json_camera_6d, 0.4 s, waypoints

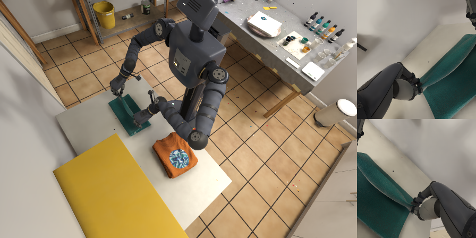R -400 -164 1089, -24 54 81, -62 56 -56, 0, tips 18 37 125, 21 52 126, 8 50 126, -13 47 121, -27 49 109. L -250 20 1021, -28 49 83, 86 -25 44, 0, tips 16 -39 125, 22 -52 126, 4 -49 126, -12 -47 122, -28 -49 109. Base. Camera 1040, 13 -44 -89
{"right": {"position": [-0.400, -0.164, 1.089], "rotation": [0.750, 0.631, -0.198, -0.615, 0.557, -0.558], "gripper": 0.000, "thumb": [0.018, 0.037, 0.125], "index": [0.021, 0.052, 0.126], "middle": [0.008, 0.050, 0.126], "ring": [-0.013, 0.047, 0.121], "little": [-0.027, 0.049, 0.109]}, "left": {"position": [-0.250, 0.020, 1.021], "rotation": [-0.426, -0.834, 0.352, 0.862, -0.255, 0.439], "gripper": 0.000, "thumb": [0.016, -0.039, 0.125], "index": [0.022, -0.052, 0.126], "middle": [0.004, -0.049, 0.126], "ring": [-0.012, -0.047, 0.122], "little": [-0.028, -0.049, 0.109]}, "base": [0.000, 0.000, 0.000]}

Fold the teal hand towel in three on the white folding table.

{"right": {"position": [-0.387, -0.163, 1.120], "rotation": [0.750, 0.631, -0.198, -0.605, 0.534, -0.590], "gripper": 0.000, "thumb": [0.020, 0.078, 0.102], "index": [0.019, 0.026, 0.113], "middle": [0.006, 0.038, 0.119], "ring": [-0.013, 0.047, 0.121], "little": [-0.027, 0.049, 0.109]}, "left": {"position": [-0.235, 0.020, 1.052], "rotation": [-0.424, -0.833, 0.357, 0.851, -0.232, 0.471], "gripper": 0.000, "thumb": [0.021, -0.080, 0.102], "index": [0.018, -0.028, 0.114], "middle": [0.006, -0.035, 0.118], "ring": [-0.012, -0.048, 0.122], "little": [-0.027, -0.049, 0.109]}, "base": [0.000, 0.000, 0.000]}
